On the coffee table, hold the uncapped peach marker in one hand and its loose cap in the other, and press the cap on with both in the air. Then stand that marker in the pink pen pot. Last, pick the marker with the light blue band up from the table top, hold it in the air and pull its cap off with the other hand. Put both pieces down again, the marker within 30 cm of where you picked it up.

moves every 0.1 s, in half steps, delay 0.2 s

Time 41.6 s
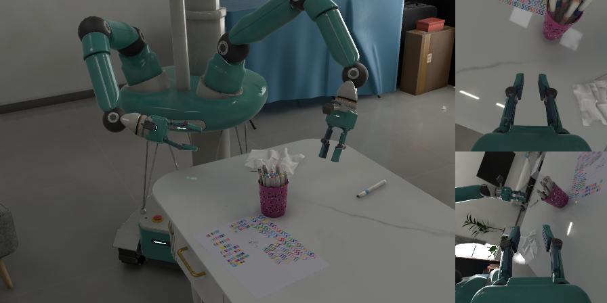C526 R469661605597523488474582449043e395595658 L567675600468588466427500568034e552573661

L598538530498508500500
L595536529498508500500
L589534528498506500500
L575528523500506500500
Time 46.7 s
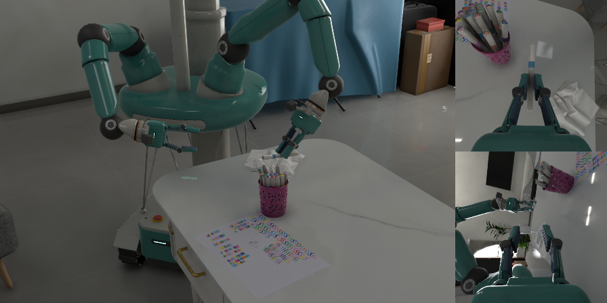C526 R468664608598519496481594472043e394599656 L530676612439575475449487585011e550572661

L396474511498508511500
L403474509499506513500
L413474506500506510500
L432480498499504506500
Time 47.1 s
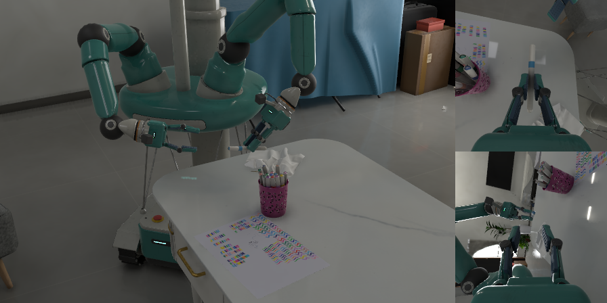C526 R468663608598519496481594472043e394599656 L507671615432570478455483588011e543566660

L453484493499502504500
L476490493
hold
hold
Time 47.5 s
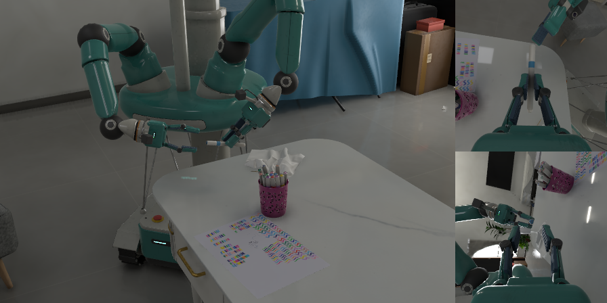C526 R468664608598519496481594472043e394599656 L493667614428567480458482589011e538564658

hold
hold
R516502498500498502486
R530504497
